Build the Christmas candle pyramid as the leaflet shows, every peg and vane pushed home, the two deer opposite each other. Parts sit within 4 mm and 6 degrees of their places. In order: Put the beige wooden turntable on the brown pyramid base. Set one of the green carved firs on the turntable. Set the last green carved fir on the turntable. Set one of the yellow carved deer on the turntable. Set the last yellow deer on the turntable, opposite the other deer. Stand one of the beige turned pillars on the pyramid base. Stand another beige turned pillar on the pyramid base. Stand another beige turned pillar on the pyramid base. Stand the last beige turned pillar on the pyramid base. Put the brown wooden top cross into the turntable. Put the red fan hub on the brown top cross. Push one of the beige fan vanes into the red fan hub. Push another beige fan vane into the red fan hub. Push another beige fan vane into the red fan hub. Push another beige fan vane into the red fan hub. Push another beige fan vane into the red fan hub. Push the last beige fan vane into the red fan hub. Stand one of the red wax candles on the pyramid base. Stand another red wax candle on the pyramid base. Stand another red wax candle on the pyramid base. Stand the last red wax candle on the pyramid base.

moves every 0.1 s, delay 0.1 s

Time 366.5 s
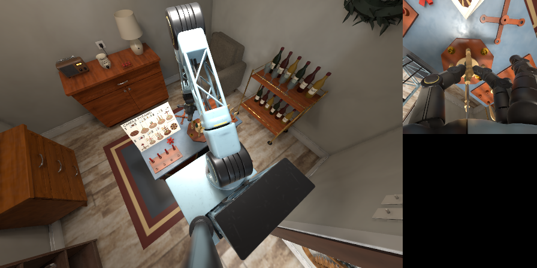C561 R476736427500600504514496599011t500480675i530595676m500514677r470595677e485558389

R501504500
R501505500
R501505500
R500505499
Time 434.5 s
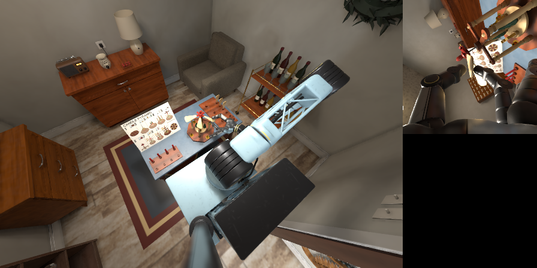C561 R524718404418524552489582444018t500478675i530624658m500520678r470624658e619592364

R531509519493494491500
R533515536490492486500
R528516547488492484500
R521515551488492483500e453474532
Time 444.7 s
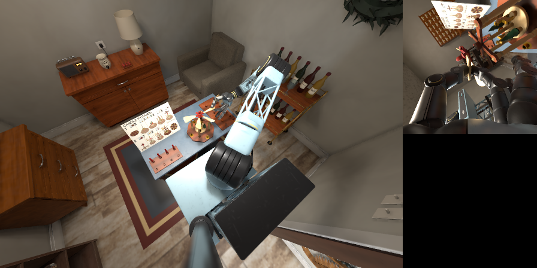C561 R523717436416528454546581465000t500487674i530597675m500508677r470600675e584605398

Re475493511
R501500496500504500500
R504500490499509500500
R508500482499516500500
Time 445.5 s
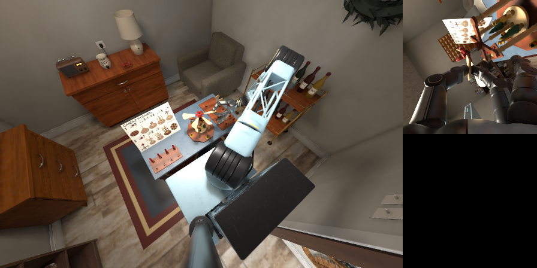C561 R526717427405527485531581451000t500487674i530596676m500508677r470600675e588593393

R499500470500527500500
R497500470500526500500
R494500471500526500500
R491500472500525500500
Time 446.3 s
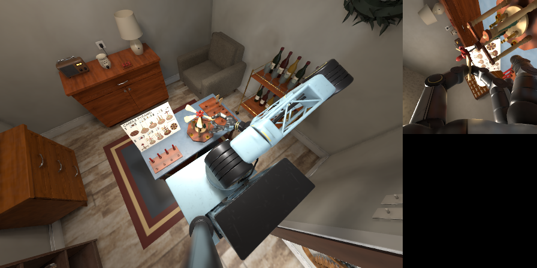C561 R522717407417526549492582443000t500487674i530596676m500508677r470600675e619591364

Re498501503
hold
hold
hold
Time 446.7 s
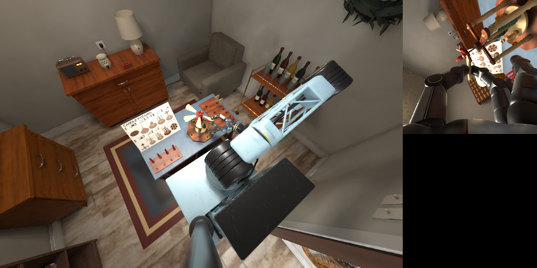C561 R521717405419527553490581443000t500487674i530596676m500508677r470600675e620592363

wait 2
Rt500521489i500499500m500469482
Rt500509496m500486494
Rt500499500i500501500m500499500
Ri500501500m500501500
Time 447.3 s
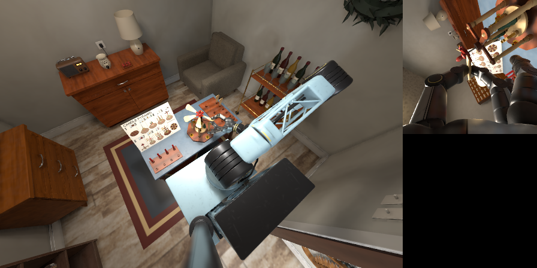C561 R521717405419527552490581443000t500487675i530595676m500508677r470600675e620592363

hold
Rt500500499m500500499
Rt500498499m500501499
Rt500497499m500503499
Rt500496500
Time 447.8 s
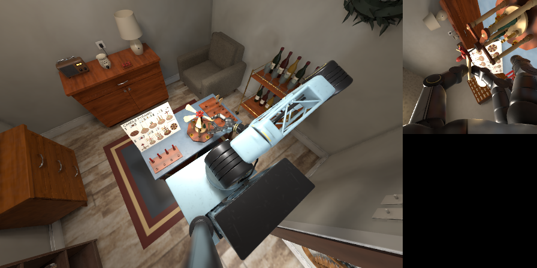C561 R521717405419527552490581443003t500484674i530596676m500511677r470600675e620592363

Rt500498500i500502499r500502499
Rt500499501i500515492m500504501r500513492
Rt500500501i500518489r500518488
Ri500521486m500503501r500518488
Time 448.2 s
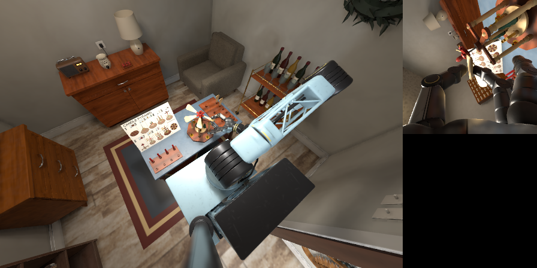C561 R521718405419527552490581443009t500482675i530604672m500514677r470606671e620592363

Rt500500501i500514490r500512491
Ri500511492r500509493
R501500499t500498501i500506495m500503501
R507498495t500494500m500506500r500503497
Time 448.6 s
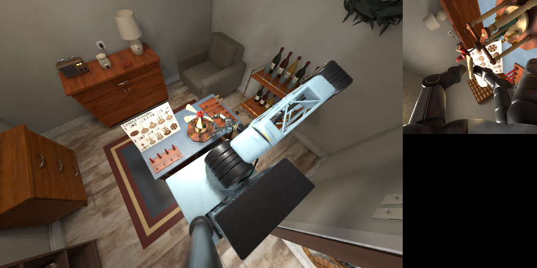C561 R521718405419527552490581443011t500481676i530623659m500516678r470623659e620592363

R515496491t500494500i500502498m500506500
R525500496498499498500r500502498
R531506508496496495500i500503497r500504496
R533512529492493490500
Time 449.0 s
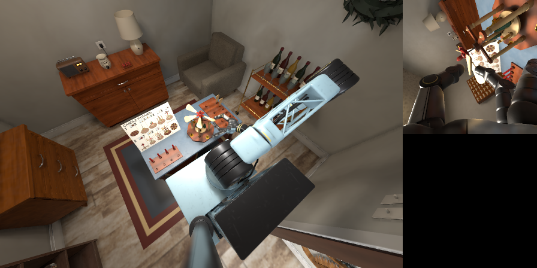C561 R529717404419529551492580441022t500476676i530622659m500522678r470621660e621588361

R531517545488490486500
R523517554487490485500r500503497e454474536
R514515555488492485500e454481535
R509513554489493485500e460488530
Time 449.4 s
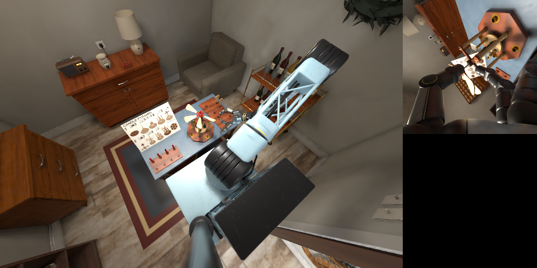C561 R541724421421550535513570430023t500475676i530622659m500522678r470621660e607577371

R506513556489494483500e465493526
R504515559488494482500r500503497e466500526
R504515561488495481500e460503530
R503516561489495480500e454508534
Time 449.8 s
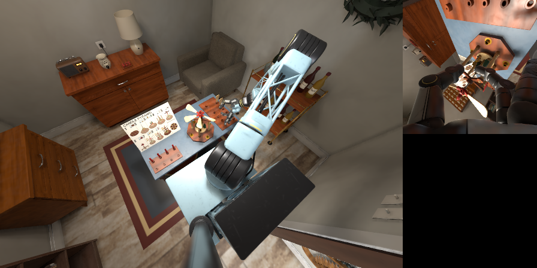C561 R543730444432571517534552422023t500475676i530622659m500522678r470620661e591575383

R504516561490496478500r500503497e448512536
R504517561491496476500e444518537
R505518563492497474500r500503497e441524536
R504518564493497473500r500503497e440532534
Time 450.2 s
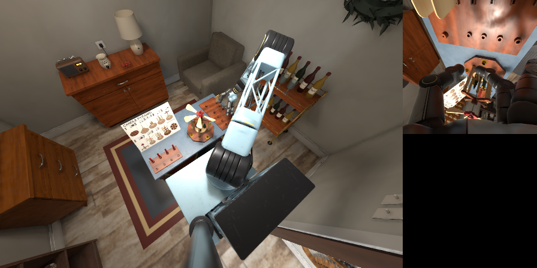C561 R546737468455589502552527419023t500475676i530622659m500522678r470619662e572581397

R503515560495498473500r500503497e442534529
R502513554497499474500r500503497e444536525
R500513546499499477500e445537521
R499515535500499481500r500505496e454536516
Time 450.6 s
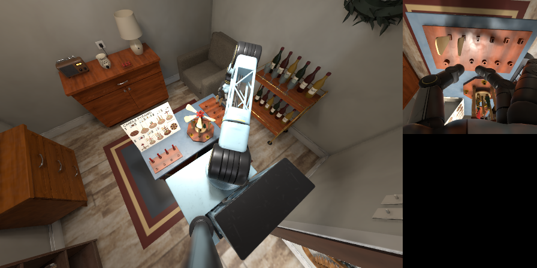C561 R548743492489599494559502419023t500475676i530622659m500522678r470616664e550595409

R499514523501499487500e466527510
R500509510501500493500e482515505
Rr500505496
Rr500505496
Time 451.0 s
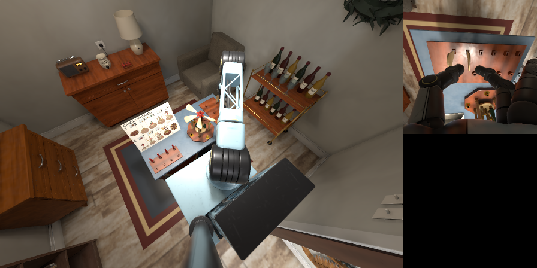C561 R548747501504600494559493420023t500475676i530622659m500522678r470620661e537607414

hold
hold
R500510499t500502500i500503497m500498500
R501520499t500505500m500496500
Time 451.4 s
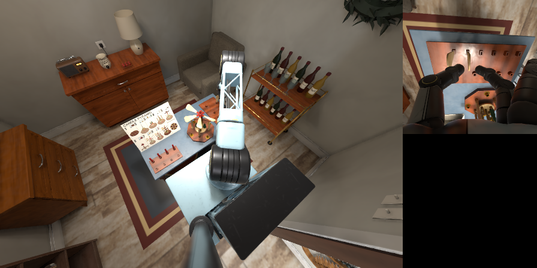C561 R548748500504600495559493420023t500475676i530622659m500522678r470623659e536607414

R501525499m500496500
R500521500t500505500i500503497m500496500
R500513499t500505500m500496500
Rt500505500m500496500
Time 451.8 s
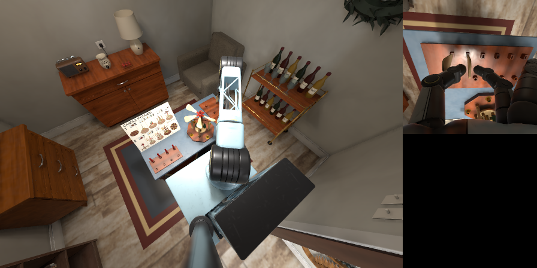C561 R548757500504600494559493420014t500480676i530621660m500518678r470623659e536614415

Rt500505500m500496500
Rt500505500m500495500
Rt500505500
Rt500505500m500495500
